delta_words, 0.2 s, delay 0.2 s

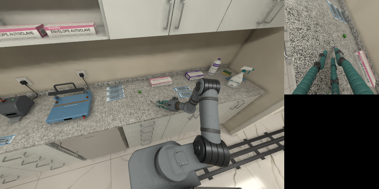R 160 724 572, -62 56 55, -44 -83 35, 32. Camera 793, 0 72 69, 100 0 0

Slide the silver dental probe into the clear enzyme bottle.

R right 5 down 31 away 9 tipnear 2 cw 3
